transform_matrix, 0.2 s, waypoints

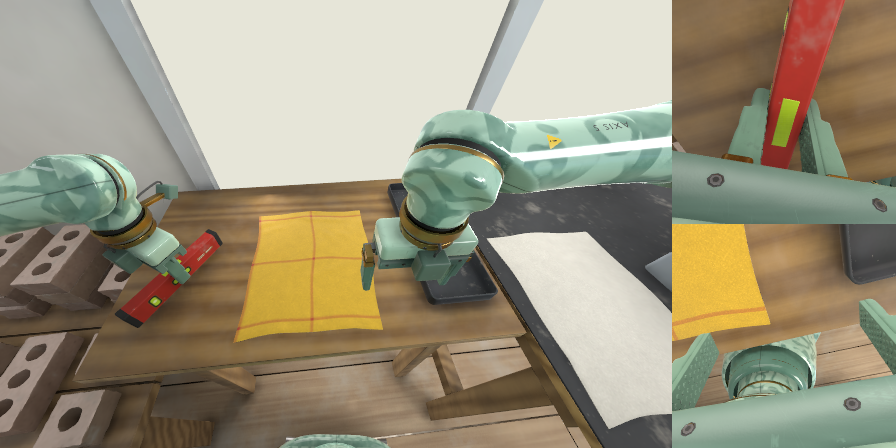R 386 -103 109, 1 -1 -100, 9 -100 1, 110. L 426 309 47, 1 -1 -100, -42 -91 0, 24. Base. Camera 205 2 438, 67 1 -74, 1 -100 0
right matrix: 0.996 0.086 0.007 0.386 0.086 -0.996 -0.008 -0.103 0.007 0.009 -1.000 0.109; gripper: 0.110
left matrix: 0.908 -0.419 0.009 0.426 -0.419 -0.908 -0.007 0.309 0.011 0.003 -1.000 0.047; gripper: 0.024
base: 0.000 0.000 0.000

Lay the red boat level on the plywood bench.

right matrix: 0.996 0.086 0.007 0.386 0.086 -0.996 -0.007 -0.104 0.007 0.008 -1.000 0.109
left matrix: 0.938 -0.347 0.008 0.435 -0.347 -0.938 0.002 0.269 0.007 -0.005 -1.000 0.064; gripper: 0.000
